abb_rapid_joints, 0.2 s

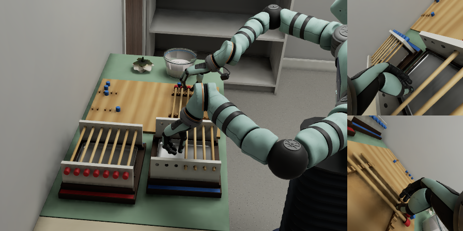R joints 91 53 -82 104 59 -75 98, 611 -99 59, 24 -3 -97, 96 17 23, 13, tips 12 26 105, 20 52 105, 5 52 105. L joints 69 76 -50 104 96 -94 85, 556 310 82, -16 -4 -99, -96 -20 17, 3, tips 13 -32 105, 20 -47 106, 5 -47 105. Torso joints 196. Base. Camera 337 1357 890, 18 -82 -54, -97 -25 4
T_ROB_R: MoveAbsJ [91.2,53.1,-81.8,104.3,59.0,-74.6,97.9], vmax, fine, tool0;
T_ROB_R: g_MoveTo 13.2;
T_ROB_R: Set_thumb [12.4,26.5,104.8];
T_ROB_R: Set_index [19.8,52.4,105.2];
T_ROB_R: Set_middle [5.0,52.3,105.5];
T_ROB_L: MoveAbsJ [68.9,75.8,-49.7,104.2,95.9,-94.2,85.2], vmax, fine, tool0;
T_ROB_L: g_MoveTo 2.6;
T_ROB_L: Set_thumb [12.9,-31.7,104.8];
T_ROB_L: Set_index [20.2,-46.9,105.6];
T_ROB_L: Set_middle [5.2,-46.9,105.0];
Set_torso [196.1];
Set_base [0.0,0.0,0.0];

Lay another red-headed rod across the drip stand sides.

T_ROB_R: MoveAbsJ [89.5,52.1,-82.2,103.6,56.6,-73.9,98.5], vmax, fine, tool0;
T_ROB_R: Set_thumb [12.5,26.0,104.8];
T_ROB_R: Set_index [19.8,52.0,105.3];
T_ROB_R: Set_middle [5.0,52.1,105.5];
T_ROB_L: g_MoveTo 3.1;
T_ROB_L: Set_thumb [13.1,-31.1,104.9];
T_ROB_L: Set_index [20.3,-46.8,105.6];
T_ROB_L: Set_middle [5.2,-47.3,105.1];
Set_base [-0.1,-0.1,0.0];
